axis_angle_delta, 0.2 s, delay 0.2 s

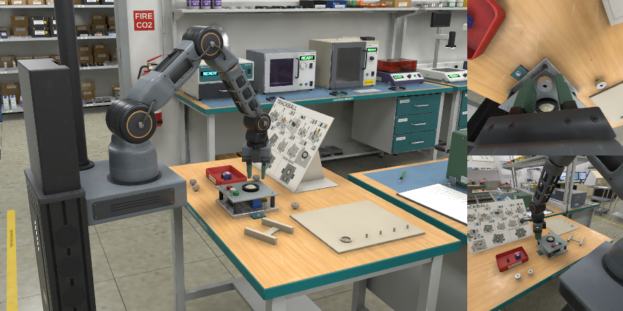R 508 48 88, 0 0 -100, 79 -61 0, 36. Base. Camera -352 -1328 666, 47 83 -30, 87 -49 0

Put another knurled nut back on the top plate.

position: -2.1 2.2 2.8; rotation: 0.00 0.00 1.00 21.8; gripper: 3.9
base: 0.0 0.0 0.0
